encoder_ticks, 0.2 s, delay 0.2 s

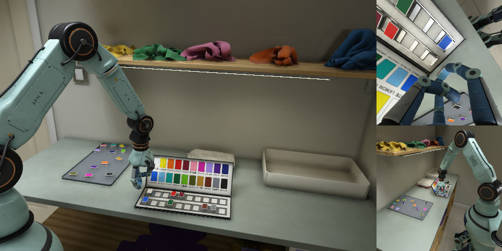R joints 30 31 114 8 30 -142, 375 -228 877, 0 1 -100, -27 96 1, 35, tips 0 28 102, 20 12 147, -21 12 147. Torso joints 289. Base. Camera -494 -592 1476, 91 20 -36, 22 -98 2
2392,2403,3340,2138,2386,428,35,0,28,102,20,12,147,-21,12,147,289,0,0,2048

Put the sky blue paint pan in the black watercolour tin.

2500,2425,3329,2156,2384,419,20,0,28,102,9,10,143,-12,10,144,289,0,0,2048
